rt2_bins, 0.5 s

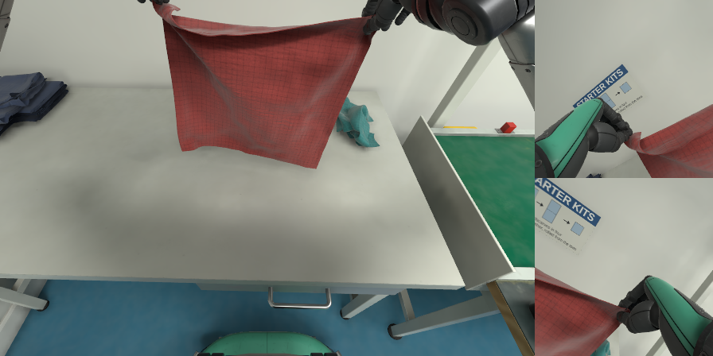R 545 -159 1169, 59 6 -80, 81 -6 59, 0, tips 14 42 124, 21 51 126, 3 49 126, -13 47 122, -27 48 109. L 545 156 1204, 60 0 -80, -80 -1 -60, 0, tips 13 -47 123, 21 -49 125, 3 -51 126, -12 -47 122, -28 -49 110. Base. Head 0 46. Camera 123 0 1313, 62 0 -78, 0 -100 0

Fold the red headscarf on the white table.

0 127 128 138 115 132 131 255 128 128 128 128 128 128 128 128 128 128 128 128 128 128 128 126 128 120 128 131 128 255 128 128 128 128 128 128 128 128 128 128 128 128 128 128 128 128 128 128 128 128
